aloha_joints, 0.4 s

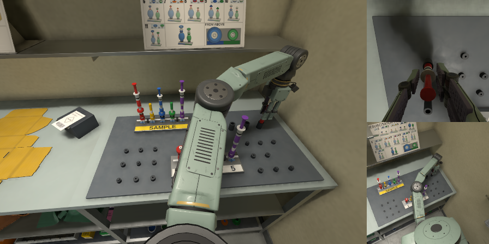R joints 4 104 93 54 77 96 25, 788 -349 101, 0 0 -100, -99 -11 0, 32. Torso joints 558. Base. Camera 239 3 534, 74 3 -67, 4 -100 0
[0.075, 1.817, 1.622, 0.944, 1.344, 1.672, 0.438, 0.27, 0.558, 0.000, 0.000, 0.000]

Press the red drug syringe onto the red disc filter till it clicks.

[0.076, 1.817, 1.622, 0.942, 1.344, 1.672, 0.438, 0.12, 0.558, 0.000, 0.000, 0.000]
